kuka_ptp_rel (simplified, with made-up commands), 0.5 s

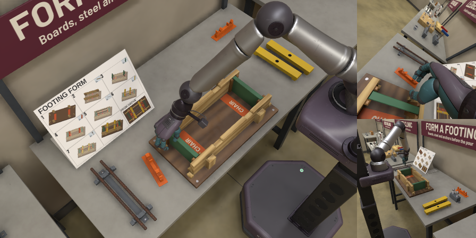R joints -33 61 16 81 36 17 -78, 433 472 980, -1 -4 -100, 12 99 -4, 30, tips 15 24 124, 24 69 125, 6 69 125, -10 40 66, -21 39 60. Torso joints 870. Base. Camera -44 867 2154, 38 -35 -85, -69 -72 -1

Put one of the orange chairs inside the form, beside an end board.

PTP_REL {A1 -9.82, A2 13.60, A3 -9.79, A4 -18.35, A5 -0.99, A6 3.57, A7 13.83}
GRIP(29.7)
